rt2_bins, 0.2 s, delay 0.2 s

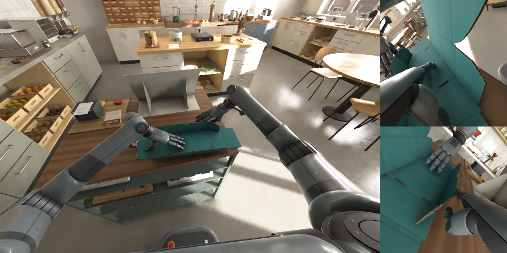R 638 -196 885, 6 -1 -100, 3 100 -1, 54, tips 26 80 99, 34 148 90, 6 153 102, -22 146 95. L 508 98 855, 3 6 -100, -3 100 6, 96, tips 21 36 108, 33 -143 96, 6 -156 98, -22 -148 92. Base. Camera 125 -8 1415, 69 -6 -72, -9 -100 0

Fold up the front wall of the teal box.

0 128 128 128 128 128 128 116 127 122 132 127 118 139 128 120 134 129 121 135 128 128 128 128 128 128 0 128 128 128 128 128 128 128 128 128 128 128 128 128 128 128
